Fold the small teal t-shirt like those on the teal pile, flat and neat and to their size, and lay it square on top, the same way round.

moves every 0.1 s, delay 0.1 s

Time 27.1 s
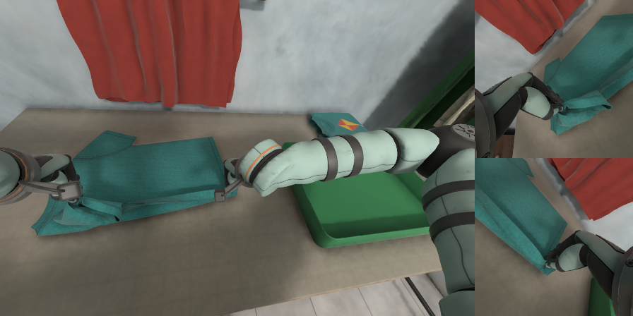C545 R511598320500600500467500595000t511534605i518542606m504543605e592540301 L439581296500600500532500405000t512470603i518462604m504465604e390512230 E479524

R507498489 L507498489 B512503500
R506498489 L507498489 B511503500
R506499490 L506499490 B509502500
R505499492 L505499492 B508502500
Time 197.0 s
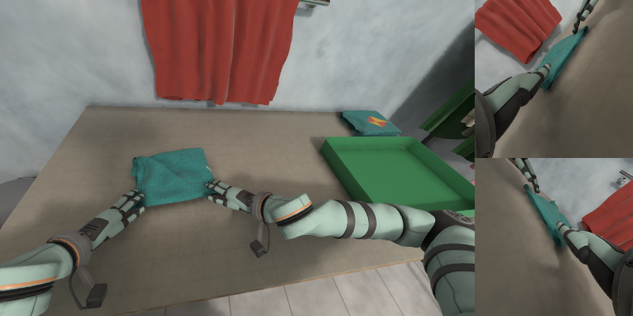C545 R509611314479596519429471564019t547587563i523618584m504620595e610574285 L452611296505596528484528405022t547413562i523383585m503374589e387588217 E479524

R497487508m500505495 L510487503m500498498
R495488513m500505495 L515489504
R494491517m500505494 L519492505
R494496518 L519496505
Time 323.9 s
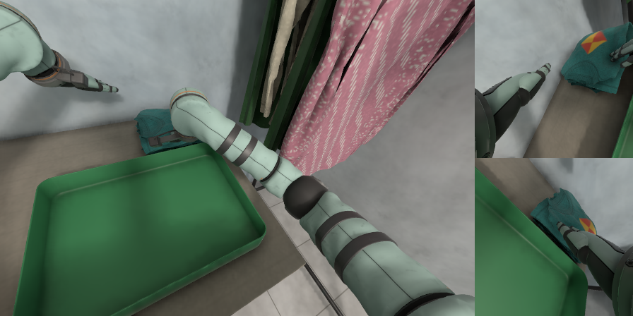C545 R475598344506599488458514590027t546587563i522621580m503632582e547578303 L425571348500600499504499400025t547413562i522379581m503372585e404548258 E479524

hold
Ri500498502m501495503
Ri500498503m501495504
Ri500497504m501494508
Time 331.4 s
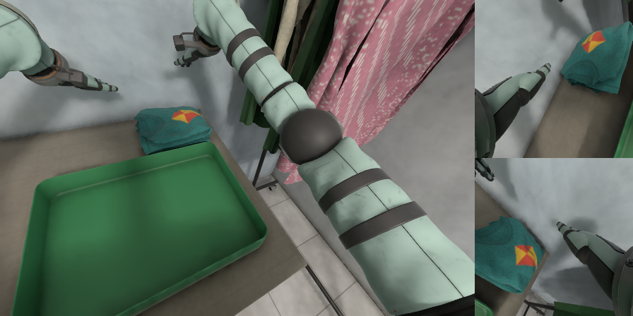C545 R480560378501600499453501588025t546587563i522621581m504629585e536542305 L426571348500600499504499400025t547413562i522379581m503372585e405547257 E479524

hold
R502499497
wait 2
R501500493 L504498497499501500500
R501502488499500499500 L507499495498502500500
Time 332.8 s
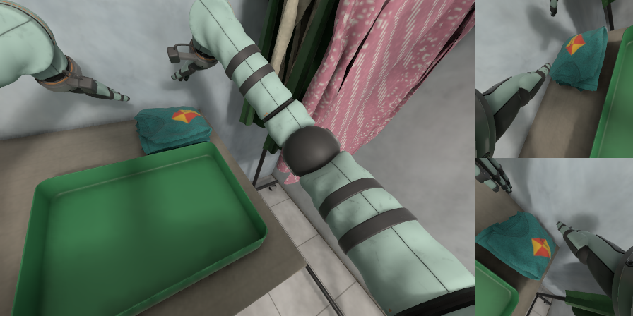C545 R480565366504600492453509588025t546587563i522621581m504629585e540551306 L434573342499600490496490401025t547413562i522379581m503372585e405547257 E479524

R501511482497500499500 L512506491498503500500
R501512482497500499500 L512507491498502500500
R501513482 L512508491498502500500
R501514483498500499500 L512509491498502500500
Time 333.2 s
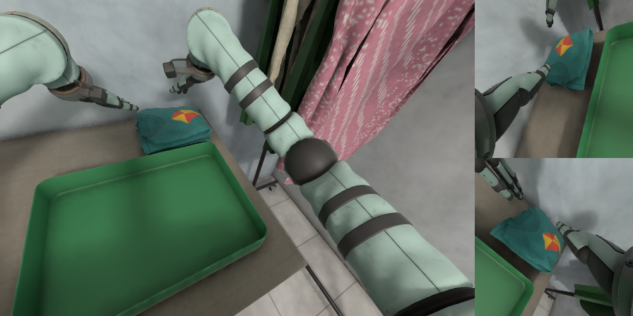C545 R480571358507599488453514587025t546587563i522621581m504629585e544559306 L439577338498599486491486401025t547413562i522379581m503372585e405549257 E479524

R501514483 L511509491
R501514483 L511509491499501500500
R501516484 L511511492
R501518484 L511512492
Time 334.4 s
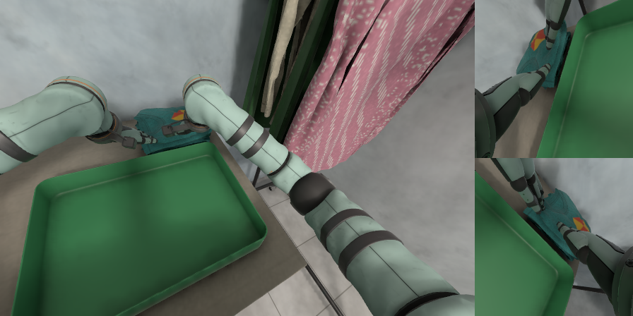C545 R481594345507599486453516587025t546587563i522621581m504629585e551576303 L448594332498599484489484402025t547413562i522379581m503372585e404559256 E479524

R501505499
L500500499
L500499499
Rm500499502 Lm501500501
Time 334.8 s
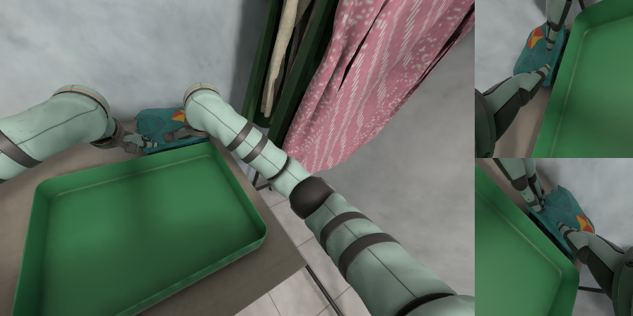C545 R481597345507599487453515587026t546587563i522621581m504630584e551578302 L448597332498599484489484402025t547413562i522379581m503371585e404560256 E479524

hold
Rm500498503 Lm501500501
hold
hold
R501501499 L500500499
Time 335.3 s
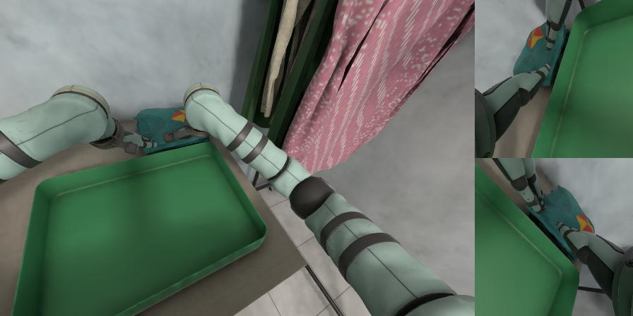C545 R481597345507599487453515587026t546587563i522621581m504630585e551578302 L448597332498599484490484402026t547413562i522379581m504371586e404561255 E479524

R501502499m499498502 L500501499
R500502499 L501501499
R500503500 L501502500
Rm500497503
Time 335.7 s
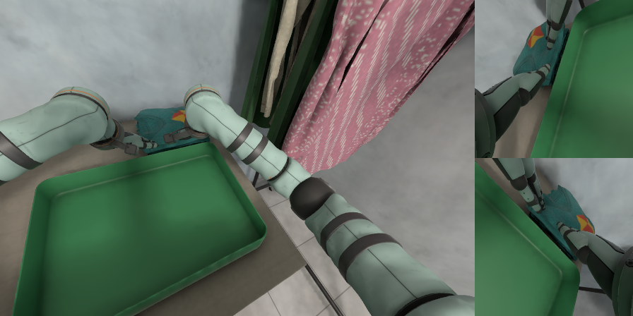C545 R480597345507599488453514587026t546587563i522621581m503630584e551579302 L448598332498599485490485402026t547413562i522379581m504370585e404561256 E479524

Rm500496503
Lm501502501
Rm500496504
R501501499m500496505 Lm501502502
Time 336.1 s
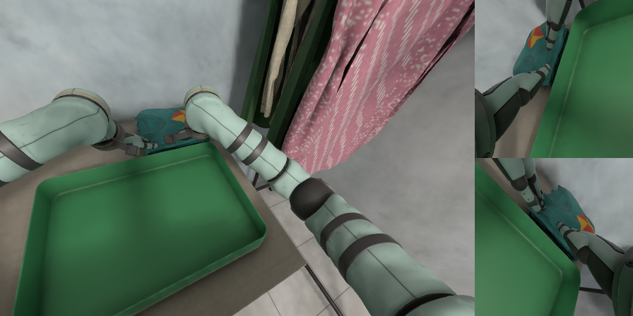C545 R480598346507599488453514587026t546587563i522621581m504630583e551579302 L448598332498599485490485402026t547413562i522379581m504370585e404561256 E479524

Rm500495506 L500500499
hold
Rm500495506 Lm500503503
Rm500494507 Lm500503504
hold
R500501500 L500500500m500503504
R500502501m499494507 L499500501m500504504
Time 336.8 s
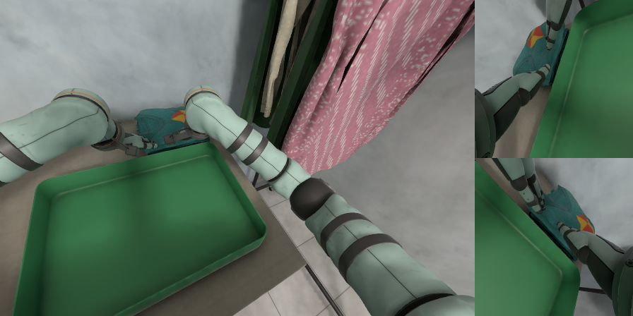C545 R480597346507599488453514587026t546587563i522621581m504630584e551579302 L448598332498599486490485402026t547413562i522379581m504370585e404561256 E479524

R499502501 L499501502
R499502502m499494507 L499501503
L498501503
R500503503 L498502503
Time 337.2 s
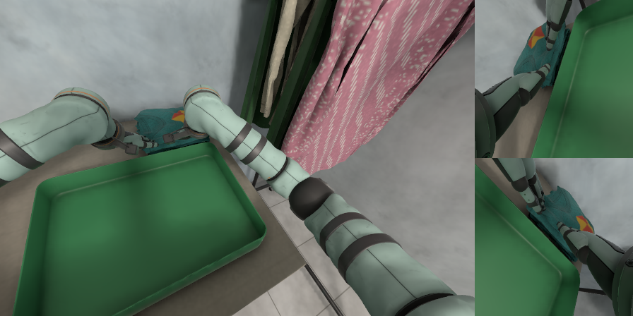C545 R480597347506599489453513587025t546587563i522621581m503628587e551579303 L448598334498599486489486402025t547413562i522379581m505372586e404562256 E479524

R499503503 L498502503
R499503503m500496504 L498502503m498501502
R499504503 L498502503
R499504503m500497503 L497502503m497501502
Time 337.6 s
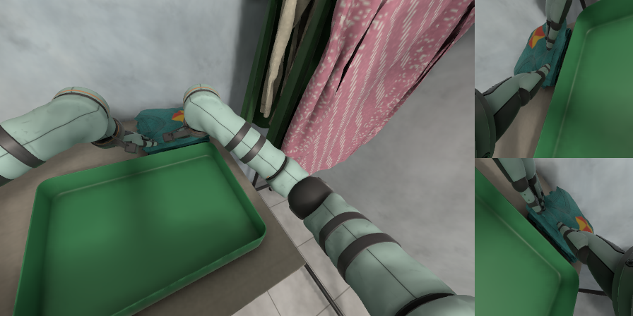C545 R479597348506599489453513587024t546587563i522621581m503627588e550578303 L447598335498599486489486402026t547413562i522379581m505371586e405562257 E479524

R499504503m500498502 L497502503
L498502503
R500504502m500499501 Lm496502502
Lm496501501
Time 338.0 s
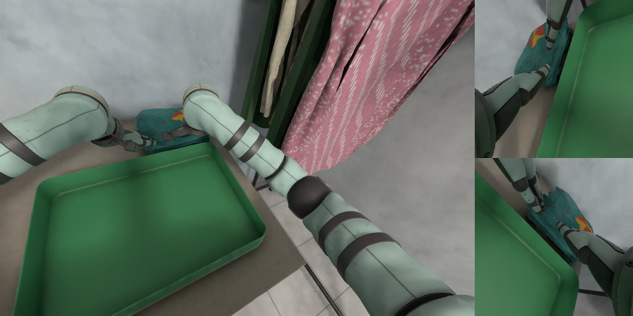C545 R479597349506599489453513587024t546587563i522621581m504627587e550578303 L446598336498599486489486402026t547413562i522379581m505370585e405562257 E479524

R500503500m500499501 Lm496502501
Lm496504503
L499501500
Rm500499502
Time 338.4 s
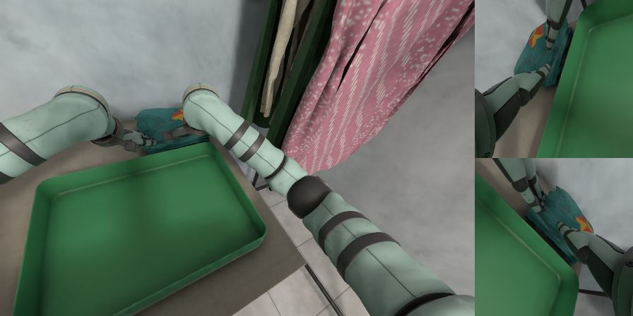C545 R479597349506599489453513587025t546587563i522621581m504628586e549578303 L446598336498599486489486402026t547413562i522379581m503370584e405562257 E479524

Lm497504505
Rm500499502
hold
Rm500499501 Lm498505505
L499501500m498505505
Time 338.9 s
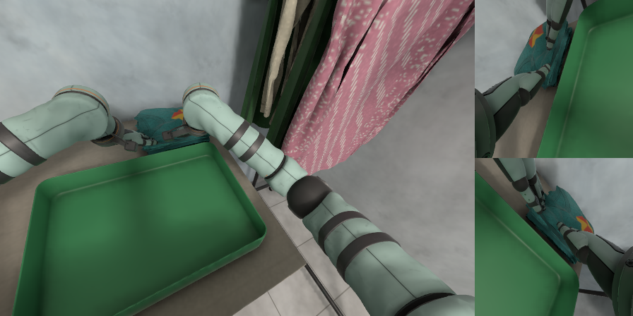C545 R479597348506599488453513587025t546587563i522621581m504629586e549578303 L446598336498599486489486402026t547413562i522379581m503371585e405562257 E479524

Rm499500500 Lm498505506
hold
Rm499500499
R500497500 L499497500
R500489500m500499500 L499490500
R500482500m500500498 L500484500
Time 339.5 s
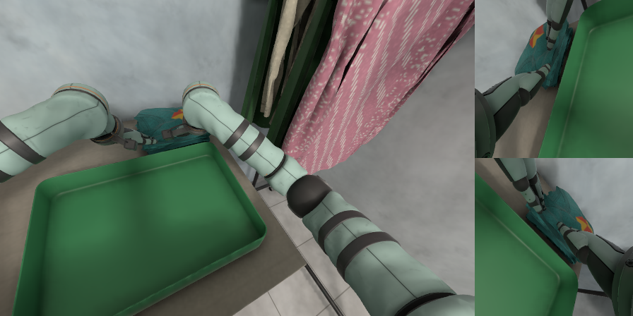C545 R479595348507599487453514587025t546587563i522621581m503628587e549576303 L446596336498599485489485402024t547413562i522379581m502373588e406560257 E479524

R500477499499500500500m500500498 L501479499499499499500m499502502
R501474499m500502497 L501477498m501498497
R501474501 L500477499m502496496
R501475505501500501500m500502497 L497479500500499500500m502496496
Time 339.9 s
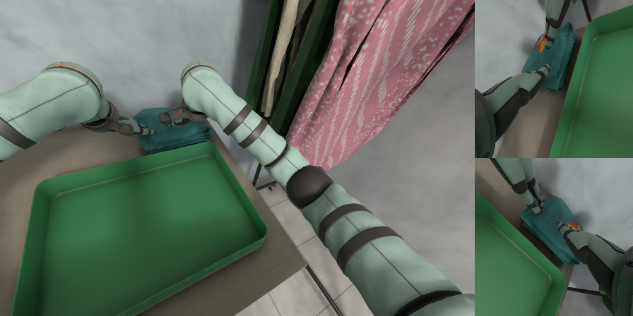C545 R479585349507599487453515587024t546587563i522621581m503627589e547570305 L447588336499599484490484402024t547413562i522379581m502373588e406555258 E479524

R503475510503500502500 L493480501501498500500
R504475515504500502500 L489480502503497500500m501499499
R504475517504500502500 L486480503504496500500m500499498
R503476518504500502500 L485483504504495500500
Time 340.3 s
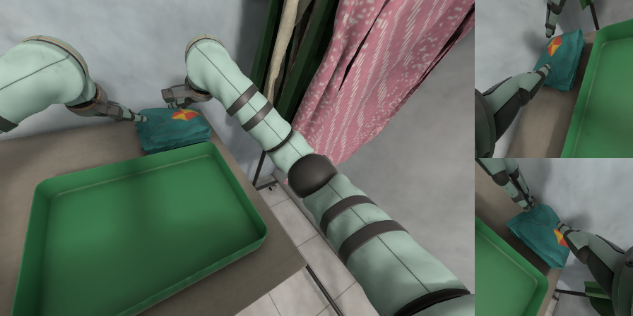C545 R480575355504600491453509588024t546587563i522621581m503626589e547564306 L442579337500599488494488401026t547413562i522379581m504371585e404551257 E479524

R503478518504500502500 L485486505503496500500
R502480519504500502500 L485487507503497500500m500499498
R501481520504500501500 L485488508503497500500m500499498
R500482519503500501500 L485490509503497500500
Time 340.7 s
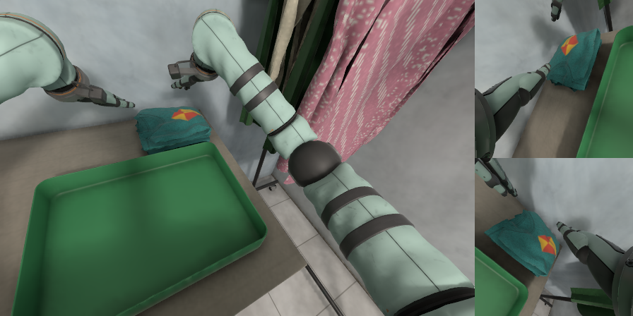C545 R481567363502600496453504588024t546587563i522621581m503626589e545558307 L436574340501600492499492400025t547413562i522379581m503372588e404549256 E479524

R500484519503500502500 L485492509503497500500
R499486518503500502500 L486493508503498501500
R499488517503500501500 L487494508503498501500
R499490515503500501500 L488495508
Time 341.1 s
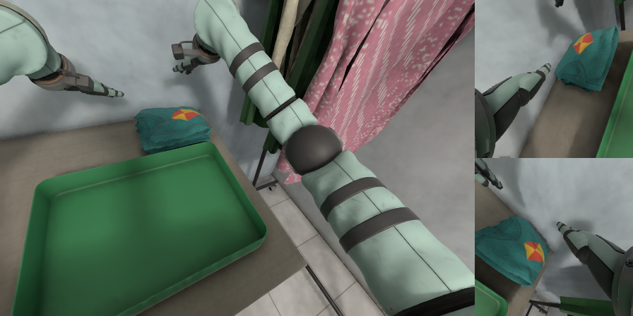C545 R480560374500600500452500588024t546587563i522621581m503626589e540548306 L429571345501600497503497400024t547413562i522379581m503373589e404547257 E479524

R500491513 L489497507502499500500
R500494508502501501500 L494498504
L498498500
hold
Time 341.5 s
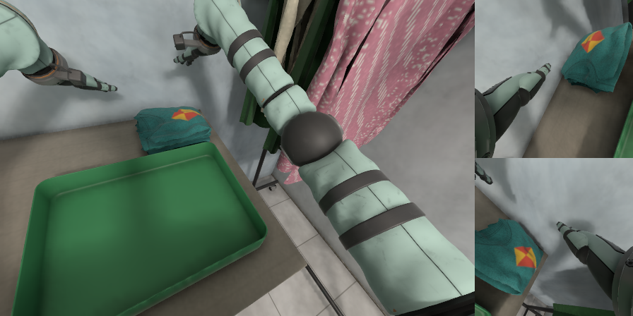C545 R480558378499600502453498588024t546587563i522621581m503626589e537544306 L426571348501600498504498400024t547413562i522379581m503373589e405547257 E479524

hold
R499509494
R497520491499501500500
R496525490498502499500
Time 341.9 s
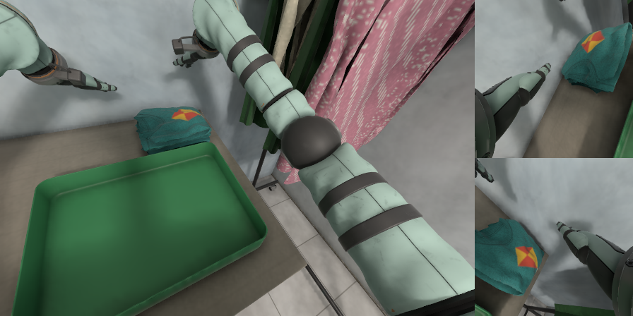C545 R479563377499600502454498589024t546587563i522621581m503626589e538548306 L425571348501600498504498400024t547413562i522379581m503373589e405547257 E479524

R496524490
R496523490499501500500
R496523490499502500500
R496523490499502499500
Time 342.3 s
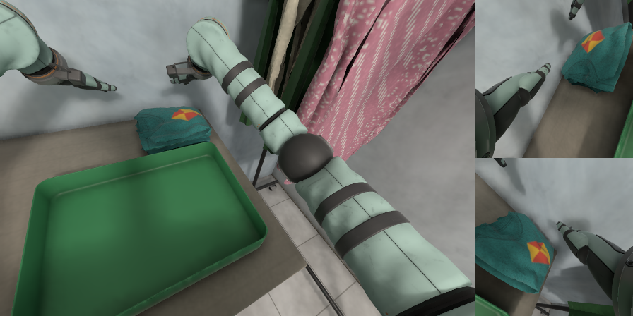C545 R476574373499600500456499590024t546587563i522621581m503626589e539556306 L425570348501600498504498400024t547413562i522379581m503373589e405547257 E479524

R496524490499502499500
R495524490
R495523490499501500500
R496523490499502500500
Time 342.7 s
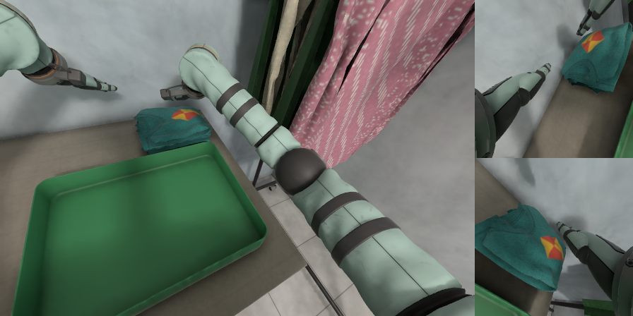C545 R474584370501600499458501591024t546587563i522621581m503626589e540562305 L425571348501600498504498400024t547413562i522379581m503373589e405547257 E479524

R496523491499502500500
R498522494
R500521497e500507498
R501519498e501505499
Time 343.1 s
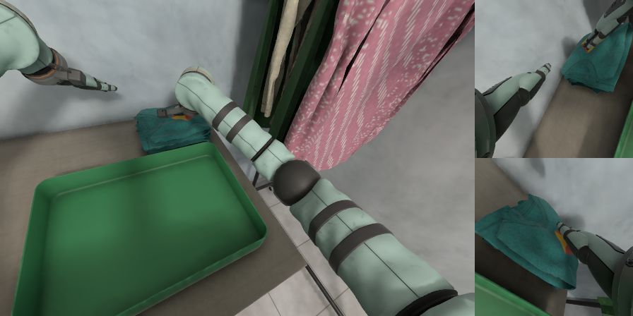C545 R473594367501600498460502592024t546587563i522621581m503626589e540568303 L425571348501600498504498400025t547413562i522379581m503373588e405547257 E479524

R502515499
R501510499m500503496
R501507499m500502497
R501506499m500502497
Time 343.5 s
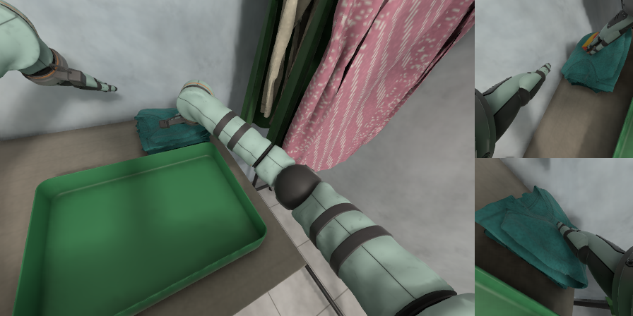C545 R472600368500600500460500592026t546587563i522621581m503629585e541571304 L425571348501600499504498400025t547413562i522379581m503373588e405548258 E479524

Rm501501497
Rm501501498
Rm501500499
Ri500499501m500499499
Rm500498500
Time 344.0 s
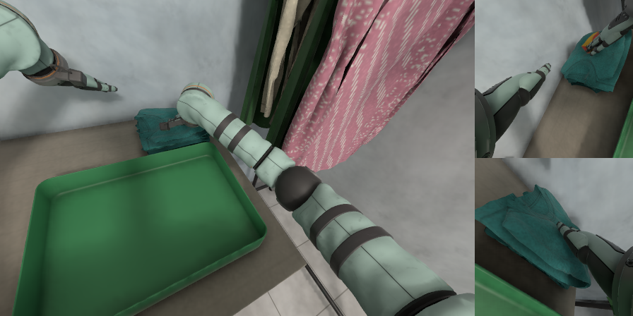C545 R472601368500600501460499592027t546587563i522621580m504632582e542572303 L425571348501600498504498400025t547413562i522379581m503373588e405548258 E479524

Ri500498502m500499499
hold
Rm500496502
Rm500494506
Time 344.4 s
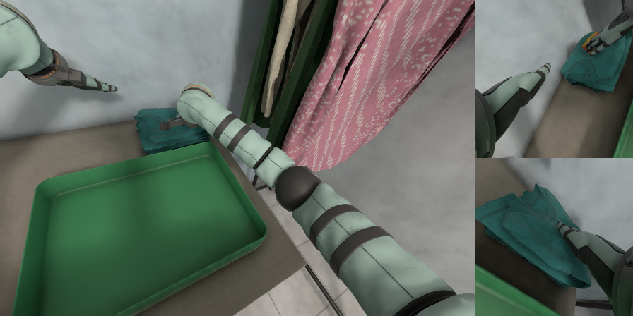C545 R473601368500600500460500592027t546587563i523621580m504633579e542572303 L425571348501600498504498400025t547413562i522379581m503373588e405547257 E479524

Rm500495506
Ri500498503m500495507
Rm500495508
Ri500497503m500494508
R501498499m500494509
